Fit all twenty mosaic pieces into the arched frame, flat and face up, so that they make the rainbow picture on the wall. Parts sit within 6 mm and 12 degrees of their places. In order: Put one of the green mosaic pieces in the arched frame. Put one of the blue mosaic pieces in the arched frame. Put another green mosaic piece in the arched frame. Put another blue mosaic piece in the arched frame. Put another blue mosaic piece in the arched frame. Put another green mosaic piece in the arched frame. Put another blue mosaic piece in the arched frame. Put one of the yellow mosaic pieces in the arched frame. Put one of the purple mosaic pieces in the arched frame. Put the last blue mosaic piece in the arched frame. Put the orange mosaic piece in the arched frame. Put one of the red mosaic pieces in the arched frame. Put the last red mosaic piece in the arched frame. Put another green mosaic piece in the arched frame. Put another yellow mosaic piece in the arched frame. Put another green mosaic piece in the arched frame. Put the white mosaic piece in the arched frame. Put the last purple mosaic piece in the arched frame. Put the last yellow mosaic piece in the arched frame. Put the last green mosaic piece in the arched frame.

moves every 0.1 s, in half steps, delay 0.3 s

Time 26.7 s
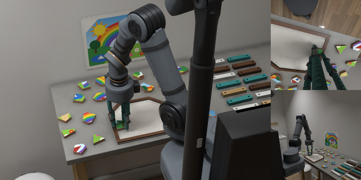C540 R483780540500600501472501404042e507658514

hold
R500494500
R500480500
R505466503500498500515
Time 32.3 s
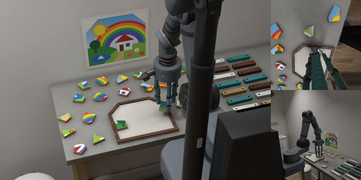C540 R523772555501600501593500463051e538651522

R404508438498468501500
R419514446498472501500
R443514462500480503500
R465508478500488503500
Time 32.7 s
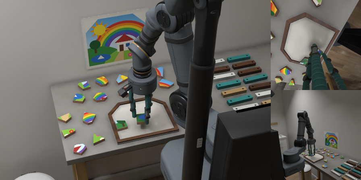C540 R503772541500600501599500487051e525651513

R485504492
R496502498498498501500
R501500502
hold
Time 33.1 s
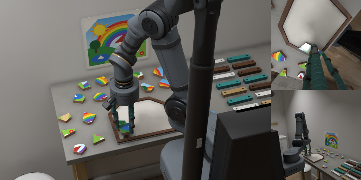C540 R487775530500600501600500506051e515653510

hold
R498502501
R498506501500498500500
R500508500
